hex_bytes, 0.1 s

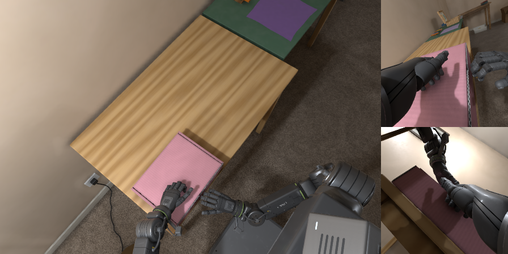R 10 1094 157, -84 42 34, -44 -90 3, 0, tips 54 80 67, 19 68 88, 4 71 93, -11 66 89, -27 57 76. L -69 1038 157, 37 92 14, -16 21 -96, 0, tips 54 -80 67, 20 -68 88, 4 -71 93, -11 -66 89, -27 -58 77. Base. Camera 1116, -4 92 40, 100 4 0

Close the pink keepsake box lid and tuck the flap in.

800800800800800800FE18008008008008008008008008008008008008008008007F880280A800800800FFF8008008008008008008008008007F37F9806800800800800800800
